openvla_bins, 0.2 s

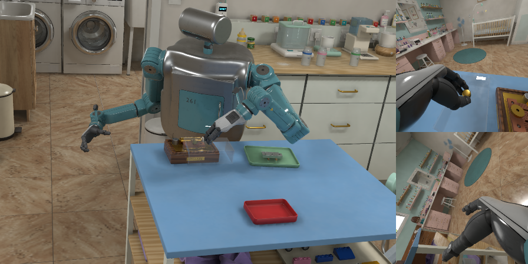R -442 37 2275, 60 27 -75, -74 54 -40, 96, tips 15 -12 123, 21 106 124, 4 106 125. L 47 24 1837, -48 63 60, 60 -27 76, 13, tips 15 -33 124, 24 -62 126, 6 -59 125. Base. Camera 1680, 9 -92 -39

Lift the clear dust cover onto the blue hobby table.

128 128 128 128 128 128 255 128 128 128 128 128 128 128 128 128 126 151 137 128 128 128 0 128 128 128 128 128 128 128 128 128 128 128 128
